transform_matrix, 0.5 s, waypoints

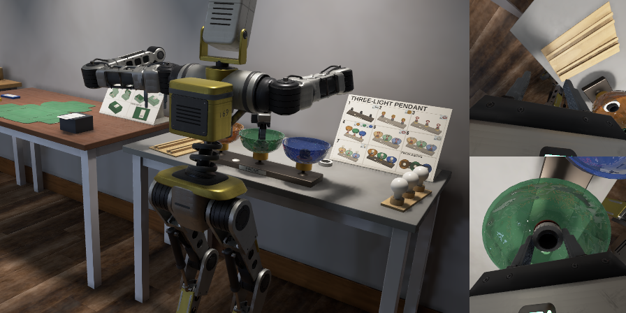R 332 2 111, -1 0 -100, -83 -56 1, 54. L 250 469 197, 0 0 -100, 60 -80 0, 66. Base. Camera -1179 -831 599, 81 51 -30, 54 -84 5
right matrix: 0.560 -0.828 -0.007 0.332 -0.828 -0.560 -0.003 0.002 -0.001 0.008 -1.000 0.111; gripper: 0.054
left matrix: 0.802 0.598 -0.004 0.250 0.598 -0.802 -0.001 0.469 -0.004 -0.001 -1.000 0.197; gripper: 0.066
base: 0.000 0.000 0.000

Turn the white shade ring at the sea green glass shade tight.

right matrix: -0.517 -0.856 -0.005 0.332 -0.856 0.517 0.005 0.002 -0.002 0.007 -1.000 0.111; gripper: 0.048
left matrix: 0.802 0.598 -0.004 0.250 0.598 -0.802 -0.002 0.469 -0.004 -0.001 -1.000 0.197
